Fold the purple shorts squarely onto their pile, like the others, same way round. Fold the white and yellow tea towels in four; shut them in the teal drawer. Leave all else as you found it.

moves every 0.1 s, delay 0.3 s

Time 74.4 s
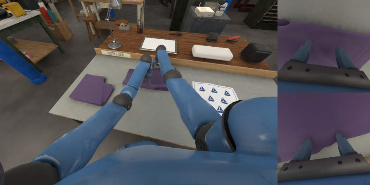C555 R547654425503599514403500522069e549590337 L516647381503599510402500522069e481601304 E489555

hold
R500502500
hold
R500502500
hold
R500503500
hold
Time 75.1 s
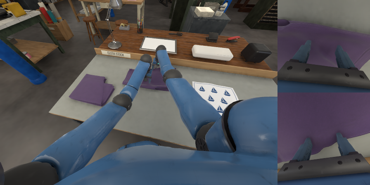C555 R547654425503599514403500522069e549590337 L516647381503599510402500522069e481601304 E489555

hold
hold
R500504500
hold
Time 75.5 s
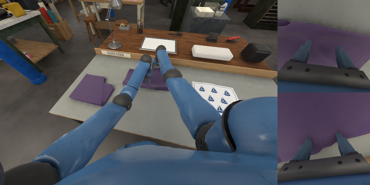C555 R547654425503599514403500522069e549589338 L516647381503599510402500522069e481601304 E489555

hold
L500500501
hold
R500504500499499500490
hold
R501504500500500500500
hold
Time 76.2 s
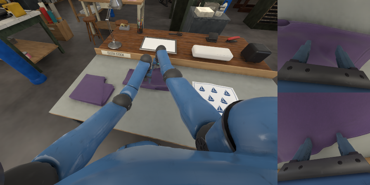C555 R547654426503599514403500522069e549589338 L516647382503599510402500522069e481601304 E489555

R500505500
R500505500500500500497
R500504500
hold
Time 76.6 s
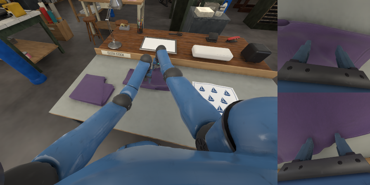C555 R547654426503599514402500522060e549587338 L516647382503599510402500522069e481601304 E489555

R500505500500500500490
hold
R500505499500500500497
hold
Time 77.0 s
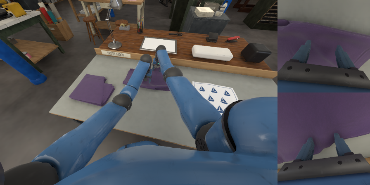C555 R547654426503599514402500522057e549587338 L516647382503599510402500522069e481601304 E489555

R501504499499500500490
R501505499
R500505500500500500497
hold
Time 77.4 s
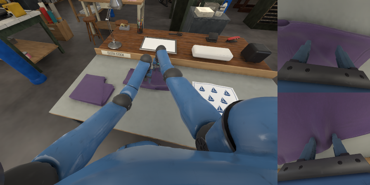C555 R547654426503599514402500522045e549588338 L516647382503599510402500522069e481601304 E489555

R500504499500500500490
hold
R501505500500500500497
hold
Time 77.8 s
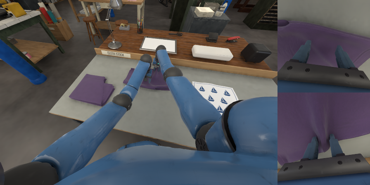C555 R547654426503599514402500522033e549587339 L516646382503599510402500522069e481601304 E489555

R500505499500500500490
hold
R500505500499500500497
hold
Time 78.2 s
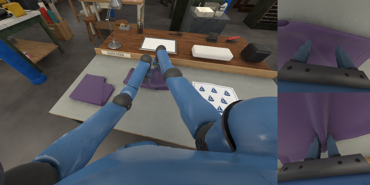C555 R547654426503599514402500522022e549588338 L516646382503599510402500522069e481601304 E489555

R500505499500500500493
R500505499500500500493
R501505499500500500495
R500505500500500500495
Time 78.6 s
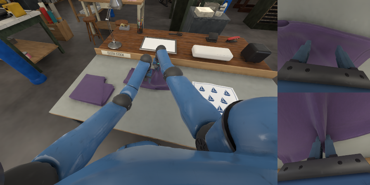C555 R547654426503599514402500522013e549586339 L516646382503599510402500522069e481601304 E489555

R500505500499500500495
hold
hold
hold
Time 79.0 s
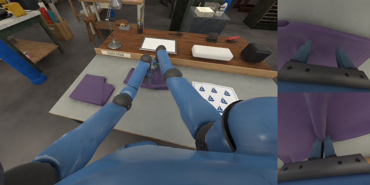C555 R547654426503599514402500522011e549588338 L516647382503599510402500522069e481601304 E489555

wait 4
R501505499501500502500
R501504499501500504500
R501503499501500505500 L501501501500500501500
R501503499502500507500
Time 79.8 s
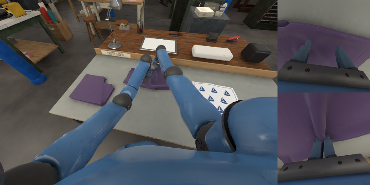C555 R547654426503599514402500522011e549585339 L516646382503599510402500522069e481601304 E489555

R501502499502500510500 L502500500
R501501499502500510500 L503500500
R500501499502500510500 L504500500
R500501499502500509500 L507500499
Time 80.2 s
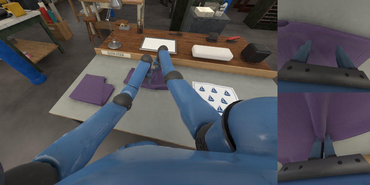C555 R547654426495599516403492522010e551593336 L516647382502599510402499522069e481600304 E489555

R500501499501500508500 L510500498
R500501499501500507500 L513499497
R501501499502500507500 L515499497
R500501499502500508500 L516500497
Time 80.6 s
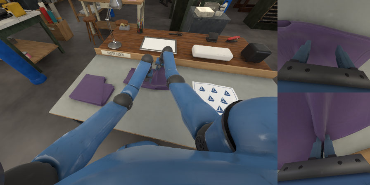C555 R547653425482597519405478521010e556597334 L517647381502599510402499522069e482600304 E489555

R499501500501500507500 L517500497
R500502500500500505500 L517500496
R500502499500500503500 L517501496499500500500
R499502499501500502500 L517502497
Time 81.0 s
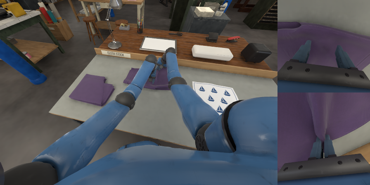C555 R547653425471593522408466520010e559600333 L524647380502599510402499522069e486597304 E489555

R499503500501500502500 L516503496499500500500
R500502500500500502500 L512503497
L508504499
R499503500 L504507499
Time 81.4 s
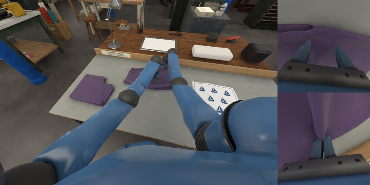C555 R547653425466591522410462520010e560600332 L531647379502600510402499522069e490591304 E489555

L503509500
L501509500
L501507501
L500507500
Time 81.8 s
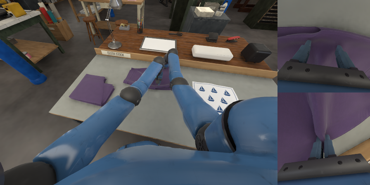C555 R547653425464591523411460520010e560600333 L535649377501600509402499522069e493587304 E489555

L500504501
hold
hold
L500500500
